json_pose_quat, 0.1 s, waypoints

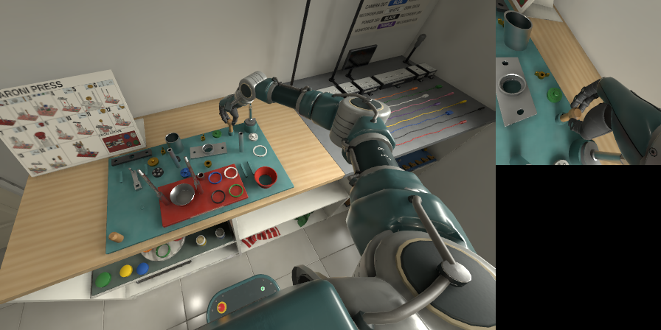R 701 -172 90, 0 0 -100, 87 50 0, 16, tips 15 30 124, 24 61 126, 6 62 125, -10 40 59, -21 40 54. Base. Camera 122 -30 639, 53 -20 -83, -36 -93 0
{"arm": {"position": [0.701, -0.172, 0.090], "rotation": [0.002, 0.500, 0.866, 0.002], "gripper": 0.016, "thumb": [0.015, 0.030, 0.124], "index": [0.024, 0.061, 0.126], "middle": [0.006, 0.062, 0.125], "ring": [-0.010, 0.040, 0.059], "little": [-0.021, 0.040, 0.054]}, "base": [0.000, 0.000, 0.000]}

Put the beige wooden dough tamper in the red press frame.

{"arm": {"position": [0.701, -0.172, 0.120], "rotation": [0.003, 0.505, 0.863, -0.002], "gripper": 0.002, "thumb": [0.016, 0.046, 0.119], "index": [0.023, 0.053, 0.123], "middle": [0.006, 0.056, 0.123], "ring": [-0.011, 0.042, 0.057], "little": [-0.021, 0.041, 0.052]}, "base": [0.000, -0.001, 0.000]}
